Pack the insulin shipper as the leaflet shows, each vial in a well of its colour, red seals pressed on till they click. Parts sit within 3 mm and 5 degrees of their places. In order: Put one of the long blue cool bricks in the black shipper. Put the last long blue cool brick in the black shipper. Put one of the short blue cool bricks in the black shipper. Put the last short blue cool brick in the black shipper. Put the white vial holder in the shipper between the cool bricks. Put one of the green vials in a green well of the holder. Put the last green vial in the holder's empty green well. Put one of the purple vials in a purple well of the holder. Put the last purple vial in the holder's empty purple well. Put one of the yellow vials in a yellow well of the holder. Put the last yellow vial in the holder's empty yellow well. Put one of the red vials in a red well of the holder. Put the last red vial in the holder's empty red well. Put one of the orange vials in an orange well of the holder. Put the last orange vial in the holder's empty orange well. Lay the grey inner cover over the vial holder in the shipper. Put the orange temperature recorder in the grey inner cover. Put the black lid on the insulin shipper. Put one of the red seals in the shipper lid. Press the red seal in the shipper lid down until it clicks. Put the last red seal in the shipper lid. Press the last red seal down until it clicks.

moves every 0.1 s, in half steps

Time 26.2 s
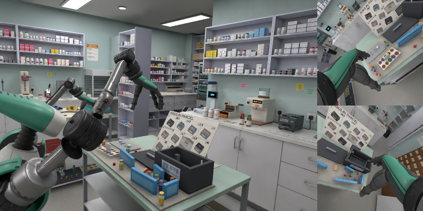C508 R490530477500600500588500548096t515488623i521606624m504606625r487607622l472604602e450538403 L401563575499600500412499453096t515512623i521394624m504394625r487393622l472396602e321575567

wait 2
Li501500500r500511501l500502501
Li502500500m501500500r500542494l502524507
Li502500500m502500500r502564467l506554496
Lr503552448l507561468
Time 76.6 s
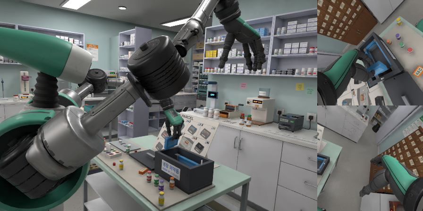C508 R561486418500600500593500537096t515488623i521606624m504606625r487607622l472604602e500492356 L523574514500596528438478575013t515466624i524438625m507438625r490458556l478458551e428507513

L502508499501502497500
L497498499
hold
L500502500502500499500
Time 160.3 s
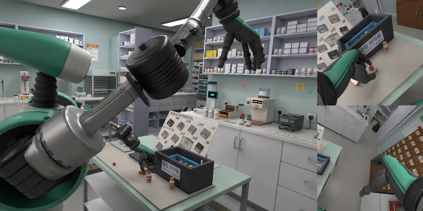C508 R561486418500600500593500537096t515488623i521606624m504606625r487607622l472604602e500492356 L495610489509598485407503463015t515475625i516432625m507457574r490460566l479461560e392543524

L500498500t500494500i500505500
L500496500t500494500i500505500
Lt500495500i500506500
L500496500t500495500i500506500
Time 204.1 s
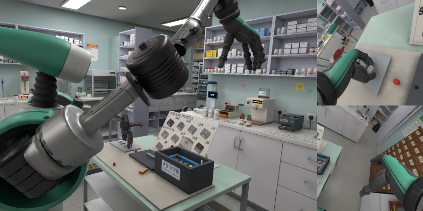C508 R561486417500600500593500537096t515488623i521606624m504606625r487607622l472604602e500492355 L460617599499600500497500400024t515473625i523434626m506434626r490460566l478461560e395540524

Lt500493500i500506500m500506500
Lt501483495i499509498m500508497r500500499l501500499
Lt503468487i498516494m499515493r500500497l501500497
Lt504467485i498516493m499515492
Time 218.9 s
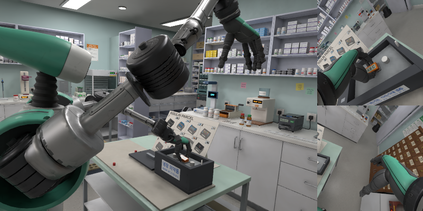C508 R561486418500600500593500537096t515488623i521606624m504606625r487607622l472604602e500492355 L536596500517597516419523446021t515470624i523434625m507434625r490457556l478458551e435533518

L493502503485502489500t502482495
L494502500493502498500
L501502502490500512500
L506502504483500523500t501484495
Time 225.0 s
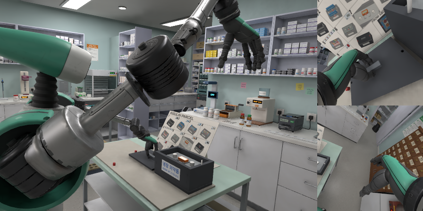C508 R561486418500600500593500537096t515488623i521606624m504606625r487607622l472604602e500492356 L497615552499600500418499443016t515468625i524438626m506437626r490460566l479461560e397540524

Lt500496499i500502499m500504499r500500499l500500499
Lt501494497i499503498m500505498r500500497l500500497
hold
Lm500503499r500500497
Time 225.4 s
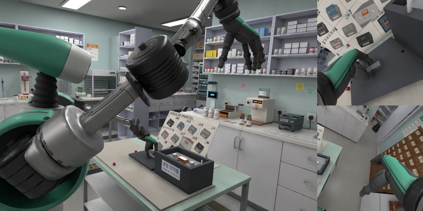C508 R561486418500600500593500537096t515488623i521606624m504606625r487607622l472604602e500492356 L497616552499600500418499443014t515468624i524438625m507438625r490460564l478461558e397540524

L500492500r500500497l501499498
L499476498
L500442500r500499497l501499498
L500404500
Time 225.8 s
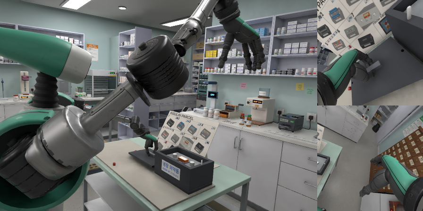C508 R561486418500600500593500537096t515488623i521606624m504606625r487607622l472604602e500492356 L497610553499600500418499443014t515468624i523438625m507438626r490460561l479460555e395540524

L501376497t500494499l500500498
L501364497
L512372481e510476503
L534390449e529470504
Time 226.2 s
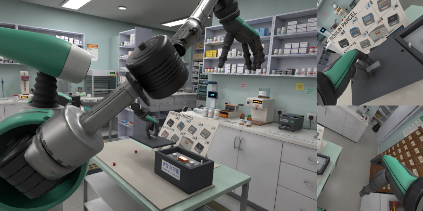C508 R561486418500600500593500537096t515488623i521606624m504606625r487607622l472604602e500492355 L498583551500600500418500443014t515468624i523438625m507438626r490459559l479460554e393536524

L555418419501498502500e550468502
Re500504504 L568456397e565470501
L575486388e576470497
L575504388
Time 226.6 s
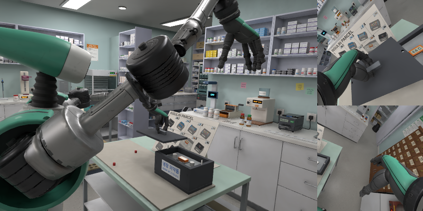C508 R561486418500600500593500537096t515488623i521606624m504606625r487607622l472604602e500492356 L511573531498600500419499442014t515468624i523438625m507438626r490459559l479460554e407530524

L575510388499498498500
L573516389
L563518401e583482475
L547522427
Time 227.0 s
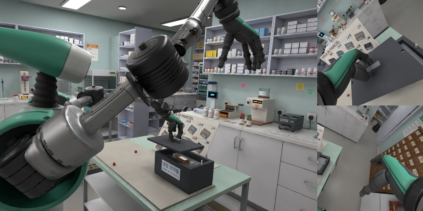C508 R561486418500600500593500537096t515488623i521606624m504606625r487607622l472604602e500492356 L527576507499600500419499441014t515468624i523438625m507438626r490459559l479460554e426526520

L527518458
L509508484
hold
hold
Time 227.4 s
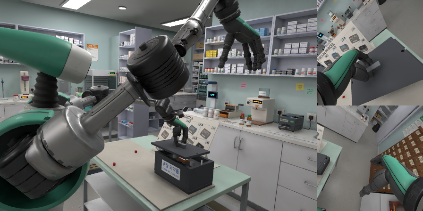C508 R561486418500600500593500537096t515488623i521606624m504606625r487607622l472604602e500492356 L531579502499600500419499441014t515468624i523438625m507438626r490459559l479460554e431525518

hold
hold
L519502495502500499500
L535506491506498498500
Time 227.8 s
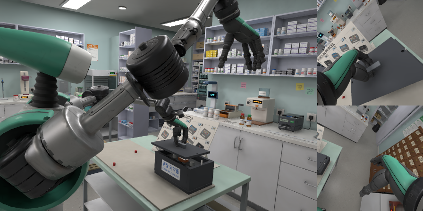C508 R561486418500600500593500537096t515488623i521606624m504606625r487607622l472604602e500492356 L532579502499600501419500441014t515468624i523438625m507438626r490459559l479460554e432525518

L531510490
L515512494502500499500
L504506499
L499500498
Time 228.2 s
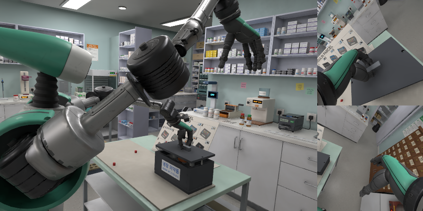C508 R561486418500600500593500537096t515488623i521606624m504606625r487607622l472604602e500492356 L537581501500600503420502441014t515468624i523438625m507438626r490459559l479460554e436526516

hold
hold
hold
hold
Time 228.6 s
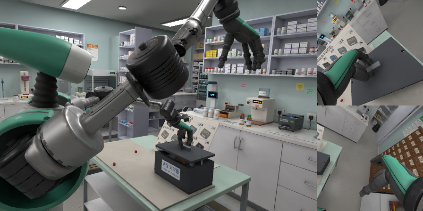C508 R561486418500600500593500537096t515488623i521606624m504606625r487607622l472604602e500492356 L537581500500600503420502441014t515468624i523438625m507438626r490459559l479460554e437526516

hold
L497496499
hold
hold
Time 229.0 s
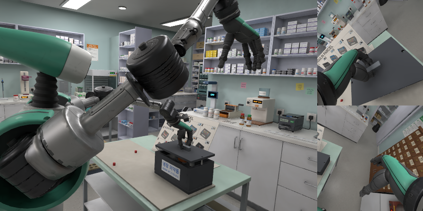C508 R561486418500600500593500537096t515488623i521606624m504606625r487607622l472604602e500492356 L537581500500600503420502441014t515468624i523438625m507438626r490459559l479460554e436526516

hold
L500504500501500502500
L500508500503500501500
L499510498
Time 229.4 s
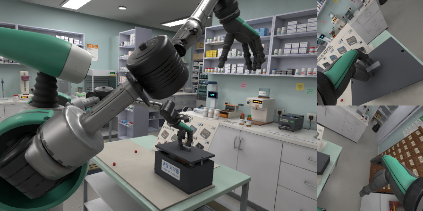C508 R561486418500600500593500537096t515488623i521606624m504606625r487607622l472604602e500492356 L537582501499600504420502441014t515468624i523438625m507438626r490459559l479460554e437526516

L499510498
L500514500
L500518500
L498518501
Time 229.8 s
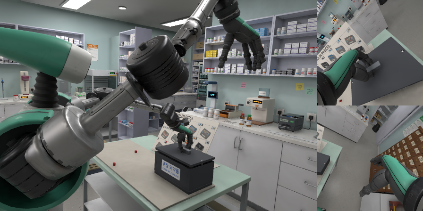C508 R561486418500600500593500537096t515488623i521606624m504606625r487607622l472604602e500492356 L537586500500600504420502441014t515468624i523438625m507438626r490459559l479460554e437528516

L497514499
L499506498
hold
L500500500
hold
L500502500t501496499i500502500
Lt500499500i500501500m500501500
Lt500501500i500499500m500499500
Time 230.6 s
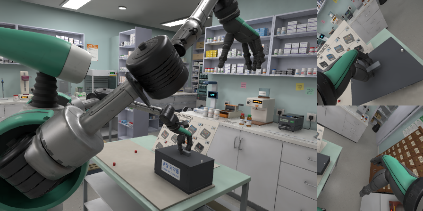C508 R561486418500600500593500537096t515488623i521606624m504606625r487607622l472604602e500492356 L537588500500600504420502441016t515468624i523437626m507437626r490459559l479460554e437529516

Lt500502500m500498500
Lt500502500i500498500m500498500
Lt500503500i500497500m500497500
Lt500504500i500497500m500497500
Lt500505500
hold
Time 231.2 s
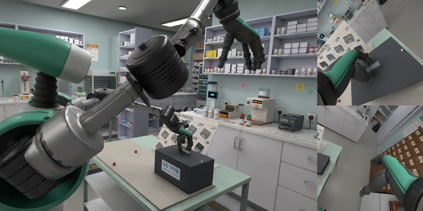C508 R561486418500600500593500537096t515488623i521606624m504606625r487607622l472604602e500492356 L537588500500600504420502441021t515470624i523434625m507434626r490459559l479460554e437529516

Lt500505501
hold
hold
L499480498
L499462498t501503501
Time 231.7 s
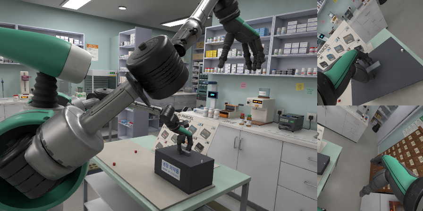C508 R561486418500600500593500537096t515488623i521606624m504606625r487607622l472604602e500492356 L537586500499600504420502441025t514474625i523434625m507433626r490459559l479460554e437528516

L500468500t501500500r500500502l500500502e499482498
L500488500t500498500l500502503
Ll501502503
Lr500500502l501501503
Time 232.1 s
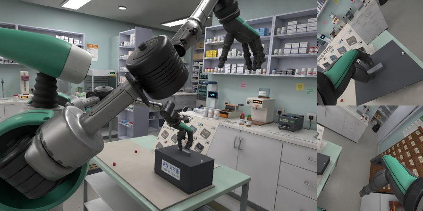C508 R561486418500600500593500537096t515488623i521606624m504606625r487607622l472604602e500492356 L537582500500600504420502441024t515473625i523434625m507433626r490459561l479462557e437526516

Lr500500502l500500501
Lt500504500i500494501m499504497r500500502l500499501
Lt500515502i498481503m498516485r500500502l500499501
Lt500529501i495469501m499523466r500500502
Lt500533498i495468497m501518456r500500502l500500501
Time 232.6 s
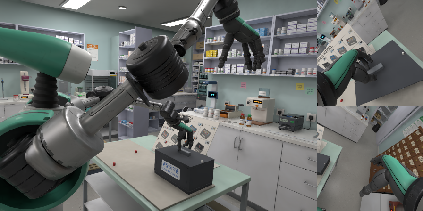C508 R561486418500600500593500537096t515488623i521606624m504606625r487607622l472604602e500492356 L537582500500600504420502441040t515488627i522415629m505450609r490459564l479461558e437526516

Lt500525496i494479495m501506466l500500501
hold
Lm500499494
Li499498499
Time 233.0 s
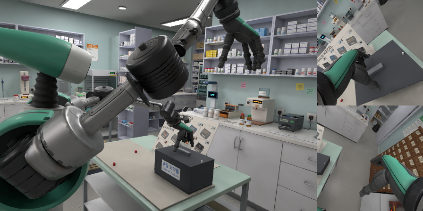C508 R561486418500600500593500537096t515488623i521606624m504606625r487607622l472604602e500492356 L537582500500600504420502441071t515512623i516396624m506456575r490459566l478461559e437526516

L497496503t500498501i499503501
L487482516t500492502i499508501
L472470534t501489501i500512500
L450480564t500487501i500511500
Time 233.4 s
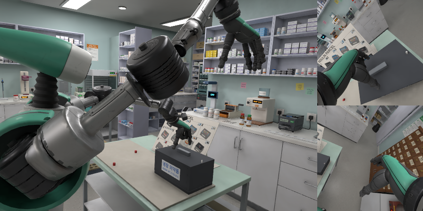C508 R561486418500600500593500537096t515488623i521606624m504606625r487607622l472604602e500492356 L534579504500600504420502441060t515507624i515405626m506456574r490459566l478461559e433525517

L430500591498500501500i500510499
L421518601i500512500e402520529
L421526601498500501500t500497498i500512500e406522523
L423530600t500492499i500512500e409526515
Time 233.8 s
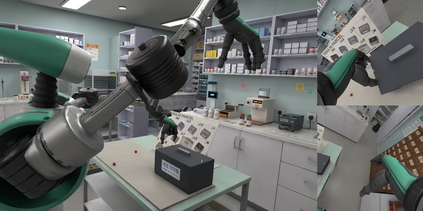C508 R561486418500600500593500537096t515488623i521606624m504606625r487607622l472604602e500492356 L518582524500600503420501441043t515496625i515420625m506456574r490459566l478461559e413530524

L423532600498500501500t500490500i500512500
L422532598t500489500i500510500
L422534598t500489500i500505500
L423534600498500501500t500490500i500503500
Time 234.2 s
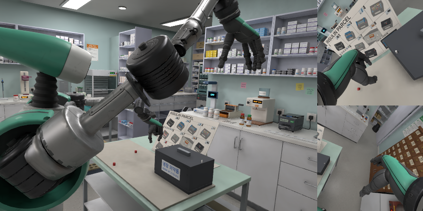C508 R561486418500600500593500537096t515488623i521606624m504606625r487607622l472604602e500492356 L501589546500600502419501441025t515484624i515432625m506456574r490459566l478461559e396536524

L423532600t501490500
L423534600t500499499i500505499
L424538598t500497499i500507499m500500497r500500498l501500498
L427544594498500501500t500497500i499500500m500500501r500501501l501500500
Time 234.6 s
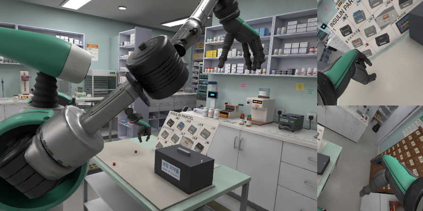C508 R561486418500600500593500537096t515488623i521606624m504606625r487607622l472604602e500492356 L484597567499600500419500441016t515477624i515436625m506456573r490459565l479461559e385539522

L432550586t500496500i500501500m500500501r500501500
L450550564t500500501i500497501r500500501
L470544539t500499500l500500501
L487526516
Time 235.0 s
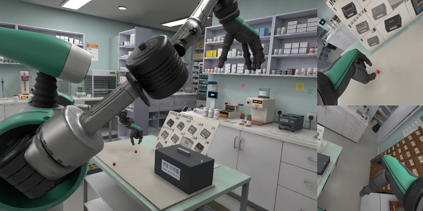C508 R561486418500600500593500537096t515488623i521606624m504606625r487607622l472604602e500492356 L472607582499600499419499441014t515475624i515434626m506456574r490460566l479461559e384540522

hold
hold
hold
L502528499
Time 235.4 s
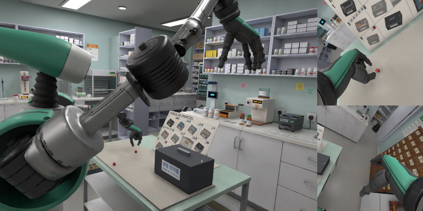C508 R561486418500600500593500537096t515488623i521606624m504606625r487607622l472604602e500492356 L472608582499600500419499441013t515474624i515434626m506456574r490460566l479461560e384541522

L502554499
L502552499
L500536500
L499518498
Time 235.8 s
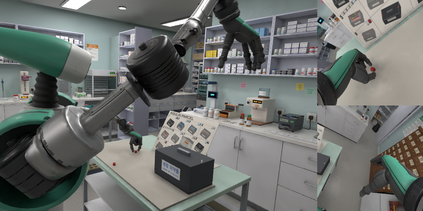C508 R561486418500600500593500537096t515488623i521606624m504606625r487607622l472604602e500492356 L472619582499600500419499441013t515474624i515434626m506456574r490460566l479461560e387541523

hold
L500498500
hold
Lt500498500i500504499
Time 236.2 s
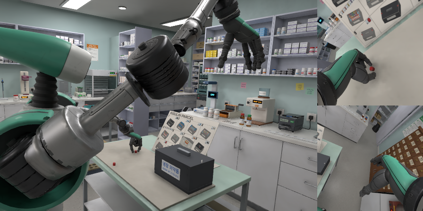C508 R561486418500600500593500537096t515488623i521606624m504606625r487607622l472604602e500492356 L472619582499600500419499441013t515474624i515434626m506456574r490460566l479461560e388542523

Lt500496500i500506499
Lt500496500i500506500
Lt500496500
Lt499496500i500504500
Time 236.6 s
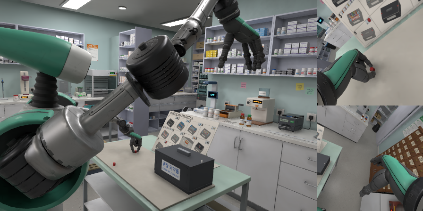C508 R561486418500600500593500537096t515488623i521606624m504606625r487607622l472604602e500492356 L472619582499600500419499441006t515469624i516440626m506456574r490460566l479461560e388542523

Lt500497500i501506500
Lt500501500i501503500
Lt501496499i501505498m500500499l500500499
Lt501492498i501506497m500500497r500500497l500500497
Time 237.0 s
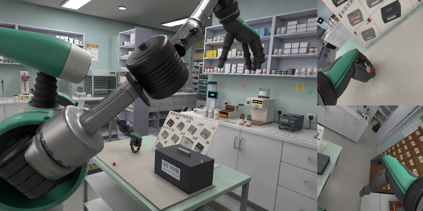C508 R561486418500600500593500537096t515488623i521606624m504606625r487607622l472604602e500492356 L472619582499600500419499441004t515469624i516443625m506456574r490460566l479461559e388542523

hold
L500496500t501491498i501506499m500500497r500500497
L500484500t501492498i501506498m500500497r500500497l501499498
L504468494i501507498m500500497l501499498
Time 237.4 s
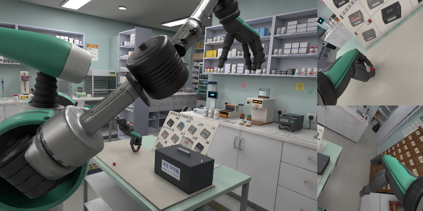C508 R561486418500600500593500537096t515488623i521606624m504606625r487607622l472604602e500492356 L472617582499600500419499441003t515467624i516442626m506456570r490460562l479460556e387541523

L521452471m500500497r500500497l501499498
L541440446t501493498m500500497r500500497l500500498
L558438427
L565442418m500500497r499499498l500500498
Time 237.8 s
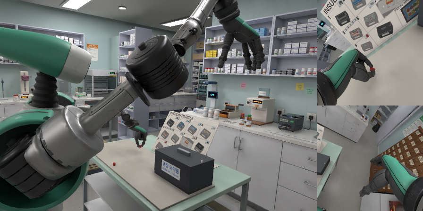C508 R561486418500600500593500537096t515488623i521606624m504606625r487607622l472604602e500492356 L482605570499600500419499441003t515467624i516442626m506456567r490460559l479460554e386540522

L570446414
L570448414
L568450414
L570450414r500498499l500499499
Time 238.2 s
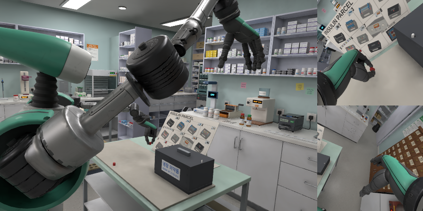C508 R561486418500600500593500537096t515488623i521606624m504606625r487607622l472604602e500492356 L497594551499600500419499441003t515467624i516442626m506456565r490459558l479460553e392539524

L570450414e554480507
L570450414
L568452414
L565460418
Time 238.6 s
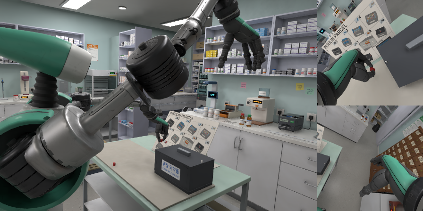C508 R561486418500600500593500537096t515488623i521606624m504606625r487607622l472604602e500492356 L512583532499600500419499441003t515467624i516442626m506456565r490457557l478459552e405535525

L552474433
L536488454
L519496476
hold
